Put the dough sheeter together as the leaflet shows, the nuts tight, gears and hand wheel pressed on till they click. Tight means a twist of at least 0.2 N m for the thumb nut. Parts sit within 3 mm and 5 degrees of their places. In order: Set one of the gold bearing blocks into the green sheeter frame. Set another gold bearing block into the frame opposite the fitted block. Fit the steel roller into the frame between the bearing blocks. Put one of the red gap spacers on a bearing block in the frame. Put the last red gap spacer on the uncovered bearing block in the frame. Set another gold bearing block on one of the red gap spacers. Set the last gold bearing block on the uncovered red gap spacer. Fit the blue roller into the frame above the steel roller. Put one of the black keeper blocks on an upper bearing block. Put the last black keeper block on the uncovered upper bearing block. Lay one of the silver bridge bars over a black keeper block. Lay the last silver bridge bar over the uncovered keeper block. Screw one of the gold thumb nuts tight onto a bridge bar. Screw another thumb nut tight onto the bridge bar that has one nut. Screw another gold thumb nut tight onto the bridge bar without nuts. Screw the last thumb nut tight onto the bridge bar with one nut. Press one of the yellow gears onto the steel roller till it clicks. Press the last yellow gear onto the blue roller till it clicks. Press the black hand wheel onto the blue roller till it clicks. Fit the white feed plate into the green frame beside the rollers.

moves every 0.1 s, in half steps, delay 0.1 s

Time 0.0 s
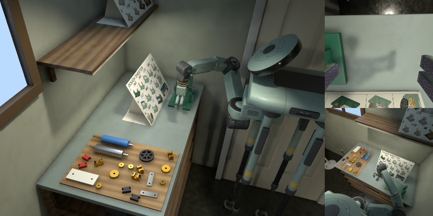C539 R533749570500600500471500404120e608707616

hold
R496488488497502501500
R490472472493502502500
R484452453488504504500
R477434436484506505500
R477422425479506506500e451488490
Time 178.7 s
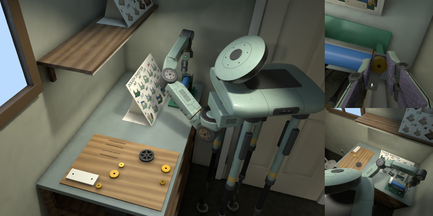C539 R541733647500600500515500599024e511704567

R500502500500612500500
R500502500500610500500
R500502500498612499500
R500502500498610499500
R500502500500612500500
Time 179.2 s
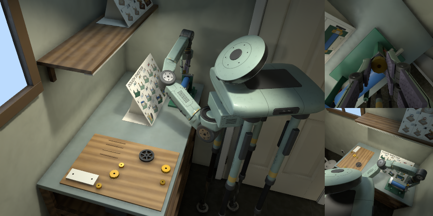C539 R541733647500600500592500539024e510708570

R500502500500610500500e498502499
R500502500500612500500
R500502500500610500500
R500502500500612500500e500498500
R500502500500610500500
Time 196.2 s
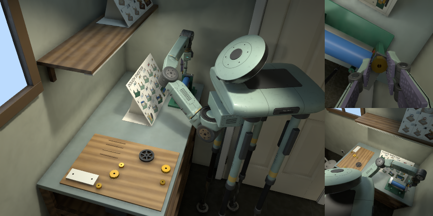C539 R541734647500600500491500600025e512701566

R499502502500612500500
R499502502500614500500
R499502502500612500500
R499502502500612500500
R499502502501614498500
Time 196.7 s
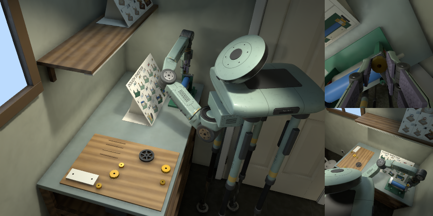C539 R541734647500600500581500559024e510706569

R499502502501612498500e496524511
R500502500500612500500
R500502500500612500500e499504502
R500502500500612500500
R500502500500612500500
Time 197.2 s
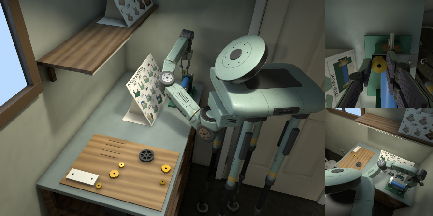C539 R541734647500600500592500461024e510710571

R500502500500612500500e499504502
R500502500500612500500e501492496
R500502500498612499500
R500502500498612499500
R500502500500612500500e499494497
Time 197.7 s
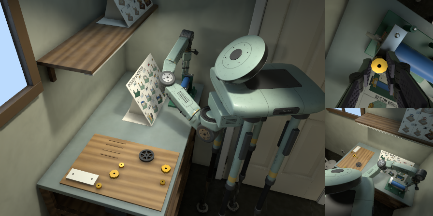C539 R541734647500600500514500401024e510710571

R500502500500606500500
R498500499500582500500
R499500502500492500500
hold
hold
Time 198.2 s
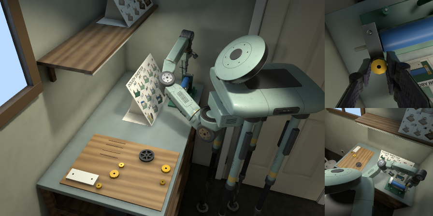C539 R542734647500600500452500412024e510710571

hold
hold
R498500499500530500500
R497500501500558500500
R497500501500548500500
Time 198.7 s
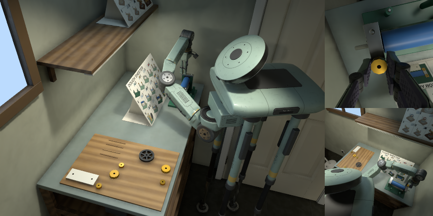C539 R542734647500600500446500416024e510710571

hold
hold
hold
R500500500500500500500
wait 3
R500500500500500500510
R500500500500500500509
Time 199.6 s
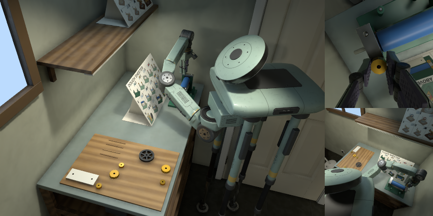C539 R542734647501600499436500423024e510711571

hold
hold
R500492500500502500500
R496474499502504501500
R492460487502502501500
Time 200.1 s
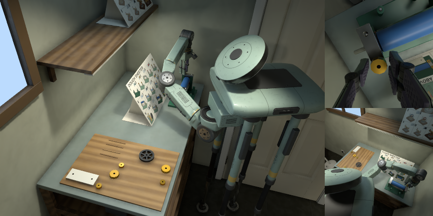C539 R541733647501600499435500424033e510709571

R483458463500496500500
R470464437500486500500e468472445
R458478417500476500500
R454492405500470500503
R452502402498470499500
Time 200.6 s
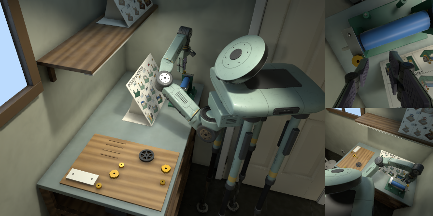C539 R536725634500600501442501418033e504705560

R451508399498468499500
R451510399498468499500
R451512399498470499500
R449514399498470499500e471492383
R451514399498470499500e482488376
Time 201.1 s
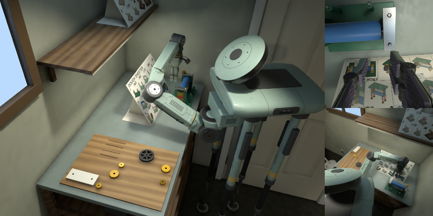C539 R522727605500600501470501405036e489705527

R452514402498472499500e487502386
R452516402498472499500
R451516401498472499500
R452516402498472499500e514502382
R452518402498470499500e526498378
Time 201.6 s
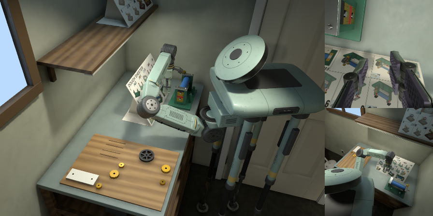C539 R509731579500600501496501400036e489708496

R452520402498470499500e527512387
R452520404498472499500e542504387
R451520401498470499500e549504390
R454518403498470499500e555506398
R454520403500472500500e566502402
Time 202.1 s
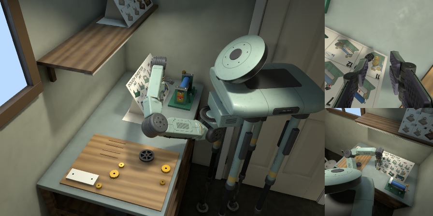C539 R498735555500600500521500402036e497709471

R452520402500472500500e563510413
R452520402498470499500e561512423
R452522404498470499500e569502432
R452522402497468501500e568502440
R454520403499468502500e557516449
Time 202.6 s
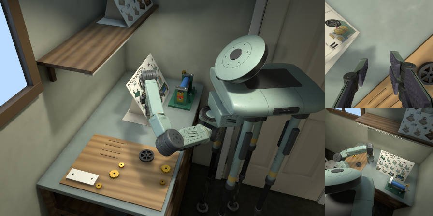C539 R486741529501600501546500411036e515711449

R452522402499468502500e563502456
R452524402498470499500e563492464
R454522403498468499500e550502470
R452524402499468502500e539516473
R454524405499470502500
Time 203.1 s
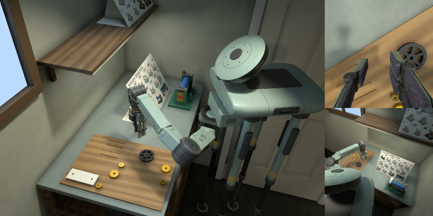C539 R474747502501600501570500429036e531713437

R454524405497470501500
R455524407497470501500
R454522409499470502500
R461518422500474500500
R469514441498482499500
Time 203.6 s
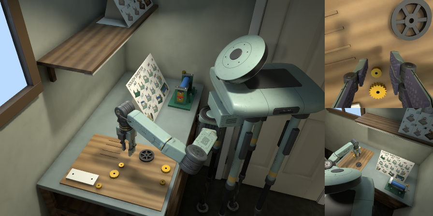C539 R462753477500600501587500451036e537718433

R482510467497490501500
R492504487
R497500497499498502500
hold
hold
